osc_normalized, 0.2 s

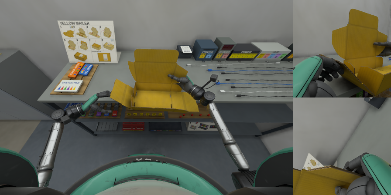R 528 -133 994, 25 96 14, 95 -22 -22, 0, tips 15 42 123, 22 53 121, 1 58 127, -14 62 123, -28 67 110. L 394 193 906, 12 -83 -55, -81 24 -53, 71, tips 15 -4 124, 21 -90 125, 4 -90 125, -13 -90 121, -27 -90 109. Base. Head 0 50. Camera 100 -1 1360, 60 0 -80, 0 -100 0

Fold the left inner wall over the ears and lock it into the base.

[-0.002, -0.001, -0.018, 0.002, 0.047, -0.009, 1.00, 0.000, 0.000, 0.000, 0.000, 0.000, 0.000, 0.000, 0.000, 0.000, 0.000, 0.000, 0.000, 0.000, 0.000, 0.000, -0.077, -0.053, 0.134, -0.027, 0.082, -0.014, -0.47, 0.000, 0.000, 0.000, 0.000, 0.000, 0.000, 0.000, 0.000, 0.000, 0.000, 0.000, 0.000, 0.000, 0.000, 0.000, 0.000, 0.000, 0.000, 0.000, 0.000]
